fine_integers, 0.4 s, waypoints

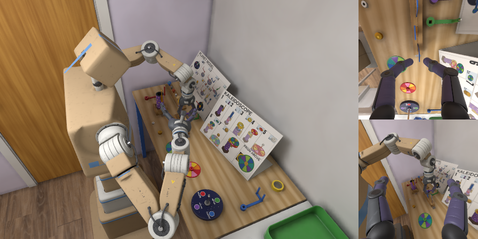R 324 -126 403, 33 94 -7, 92 -33 -21, 126, tips 0 -74 146, 0 74 147. L 450 72 144, 0 0 -100, 100 2 0, 21, tips 0 19 146, 0 -19 146. Base. Camera 37 -848 1098, 27 66 -70, 93 -35 2
32435,-12611,40283,-15732,-8888,-12658,12610,0,-7439,14612,0,7362,14674,44960,7200,14422,22027,22367,72,2104,0,1906,14621,0,-1858,14646,0,0,0

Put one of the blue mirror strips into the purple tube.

32420,-12624,40282,-15738,-8901,-12664,12610,0,-7436,14613,0,7360,14675,45204,7401,12133,22057,22388,47,2138,0,1945,14600,0,-1895,14657,16,1,0
